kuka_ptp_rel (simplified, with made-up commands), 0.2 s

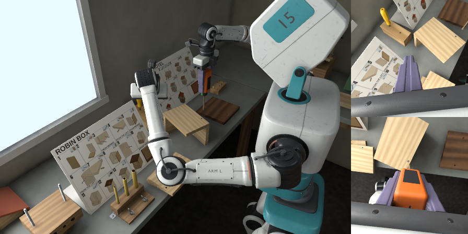R joints 112 43 -88 99 -71 104 72, 440 -201 313, -1 0 -100, -23 -97 0, 42. L joints 78 21 -43 82 -101 92 -13, 579 28 334, 26 -56 -79, -91 -42 0, 0. Torso joints 378. Base. Camera 90 844 985, 34 -72 -61, -91 -42 -1

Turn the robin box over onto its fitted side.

R: PTP_REL {A1 0.03, A2 0.04, A3 0.02, A4 0.14, A5 0.02, A6 0.02, A7 0.10}
R: GRIP(32.0)
L: PTP_REL {A1 -0.03, A2 0.06, A3 0.03, A4 0.16, A5 0.03, A6 0.01, A7 0.09}
L: GRIP(0.4)
SET_base({forward -15.2, left 0.9, turn_left -3.80})
